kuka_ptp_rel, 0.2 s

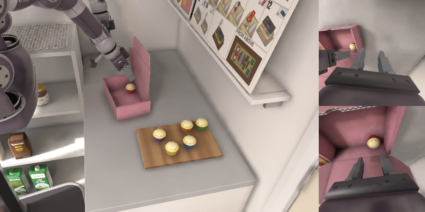R joints -37 18 65 60 -54 20 83, 495 64 105, 50 3 -87, -6 100 0, 50. L joints 12 26 17 104 27 31 -52, 454 219 156, 10 -22 -97, 30 94 -18, 39. Torso joints 809. Base. Camera 223 -825 683, 33 71 -63, 92 -40 4

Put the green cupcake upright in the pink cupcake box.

R: PTP_REL {A1 5.16, A2 -4.70, A3 -3.04, A4 10.78, A5 5.73, A6 -3.40, A7 -8.85}
L: PTP_REL {A1 -0.01, A2 0.13, A3 -0.04, A4 -0.13, A5 -0.06, A6 0.06, A7 0.07}
